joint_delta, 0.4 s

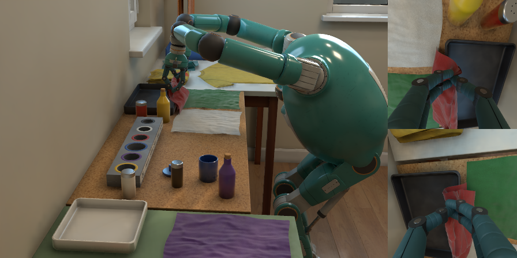R joints 124 60 -72 88 93 -93 -128, 604 -145 94, 15 1 -99, -99 -7 -15, 0, tips 0 -3 141, 12 -4 142, -12 0 145. L joints 136 46 -86 83 -80 86 69, 589 39 93, 15 1 -99, 99 7 15, 0, tips 0 5 146, 12 -6 146, -12 -7 147. Torso joints 317. Base. Camera 224 1875 663, 14 -92 -37, -99 -15 0

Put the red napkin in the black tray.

R488495480496449560498500t500515491i500488493m500483490 L486496483501440455506500t500470480i500520489m500524486 B500500500
